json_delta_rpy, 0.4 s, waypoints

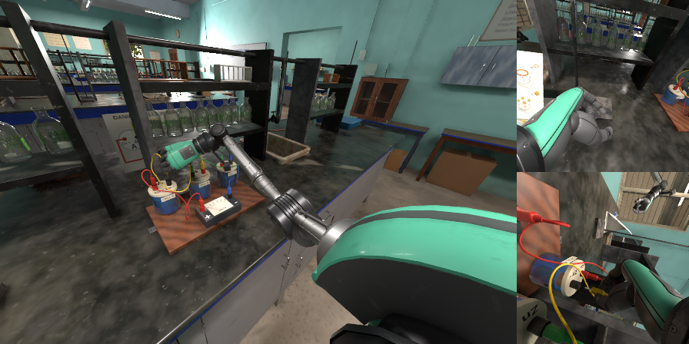R 683 -194 186, 78 32 -53, -38 93 0, 1, tips 16 36 124, 16 59 125, 7 45 64, -10 43 57, -22 41 52. L 430 304 222, 18 -68 -71, -97 -26 1, 16, tips 15 -25 124, 15 -69 125, 6 -43 74, -10 -40 66, -21 -39 59. Base. Head -43 27. Camera 104 -62 488, 61 -61 -50, -68 -73 5

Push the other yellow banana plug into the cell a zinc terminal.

{"right": {"position": {"x": -0.6, "y": -0.2, "z": -10.7}, "rotation": {"roll": -1.9, "pitch": 0.4, "yaw": 0.0}, "thumb": {"thumb_x": 0.2, "thumb_y": 7.1, "thumb_z": -2.0}, "index": {"index_x": 1.1, "index_y": -7.1, "index_z": -2.3}, "middle": {"middle_x": -0.1, "middle_y": 0.2, "middle_z": -0.1}, "ring": {"ring_x": 0.2, "ring_y": 0.4, "ring_z": -1.1}, "little": {"little_x": 0.4, "little_y": 0.0, "little_z": 0.2}}, "left": {"position": {"x": -0.3, "y": -0.2, "z": 0.4}, "thumb": {"thumb_x": -0.1, "thumb_y": 0.0, "thumb_z": 0.0}, "index": {"index_x": -0.3, "index_y": -0.7, "index_z": 0.0}, "middle": {"middle_x": -0.3, "middle_y": -0.3, "middle_z": -0.4}, "ring": {"ring_x": -0.1, "ring_y": 0.0, "ring_z": -0.1}, "little": {"little_x": 0.3, "little_y": 0.0, "little_z": 0.0}}, "base": {"forward": 0.0, "left": 0.2, "turn_left": 0.0}, "head": {"pan": 0.1, "tilt": 0.0}}
